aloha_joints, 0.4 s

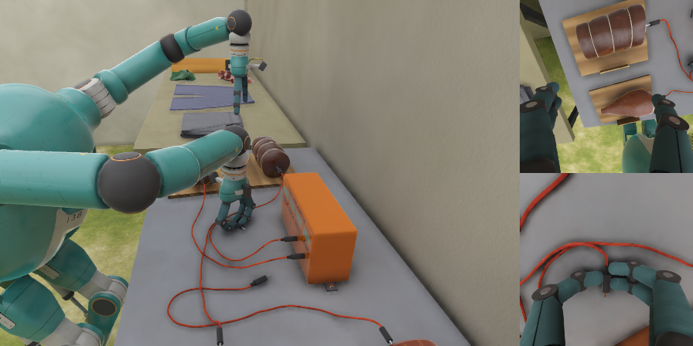R joints 118 40 -82 84 95 -84 13, 542 -14 -2, 0 -1 -100, 55 84 0, 6, tips 0 -12 128, 12 10 130, -12 11 130. L joints 139 84 -85 89 -68 106 -53, 516 324 229, 0 0 -100, 0 -100 0, 126, tips 0 75 145, 12 -74 147, -12 -74 147. Torso joints 358. Base. Camera 635 -741 517, -4 89 -45, 100 6 3
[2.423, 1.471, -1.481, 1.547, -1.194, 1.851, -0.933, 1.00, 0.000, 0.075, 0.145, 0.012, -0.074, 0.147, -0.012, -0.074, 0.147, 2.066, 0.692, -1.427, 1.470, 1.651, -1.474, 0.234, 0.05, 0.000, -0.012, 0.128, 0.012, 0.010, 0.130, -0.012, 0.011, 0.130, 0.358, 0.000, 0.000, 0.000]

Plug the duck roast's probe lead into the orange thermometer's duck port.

[2.423, 1.471, -1.481, 1.546, -1.194, 1.851, -0.933, 1.00, 0.000, 0.075, 0.145, 0.012, -0.074, 0.147, -0.012, -0.074, 0.147, 2.067, 0.694, -1.426, 1.469, 1.653, -1.478, 0.232, 0.00, 0.000, -0.005, 0.125, 0.012, 0.004, 0.128, -0.012, 0.005, 0.128, 0.358, 0.000, 0.000, 0.000]
